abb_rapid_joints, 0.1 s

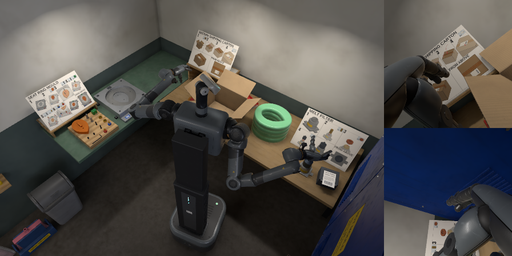R joints -33 6 81 127 -120 51 -90, 217 -662 439, 97 -26 -4, -25 -89 -37, 96, tips 17 -13 122, 29 106 123, 6 107 125, -18 107 121. L joints -2 62 4 116 64 -35 2, 608 363 347, 49 -18 -85, -80 29 -52, 96, tips 17 13 122, 29 -106 123, 6 -107 125, -18 -107 121. Torso joints 829. Base. Camera -936 -394 1694, 60 28 -75, 40 -92 -2
T_ROB_R: MoveAbsJ [-32.8,6.4,81.4,127.1,-120.5,51.0,-90.4], vmax, fine, tool0;
T_ROB_R: g_MoveTo 96.0;
T_ROB_R: Set_thumb [16.8,-12.7,121.9];
T_ROB_R: Set_index [29.1,106.0,123.5];
T_ROB_R: Set_middle [5.6,107.0,124.6];
T_ROB_R: Set_ring [-18.0,106.8,121.1];
T_ROB_L: MoveAbsJ [-2.1,62.4,4.3,116.1,64.1,-34.9,1.9], vmax, fine, tool0;
T_ROB_L: g_MoveTo 96.0;
T_ROB_L: Set_thumb [16.9,12.7,122.0];
T_ROB_L: Set_index [29.1,-106.0,123.5];
T_ROB_L: Set_middle [5.6,-106.9,124.6];
T_ROB_L: Set_ring [-18.0,-107.0,121.0];
Set_torso [829.2];
Set_base [0.0,0.0,0.0];

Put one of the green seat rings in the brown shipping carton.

T_ROB_R: MoveAbsJ [-31.6,7.7,77.5,125.7,-114.2,49.3,-90.7], vmax, fine, tool0;
T_ROB_R: Set_index [29.1,105.9,123.5];
T_ROB_L: MoveAbsJ [-2.1,62.4,4.4,116.2,64.1,-35.0,1.9], vmax, fine, tool0;
T_ROB_L: Set_thumb [16.8,12.6,122.0];
Set_torso [828.3];
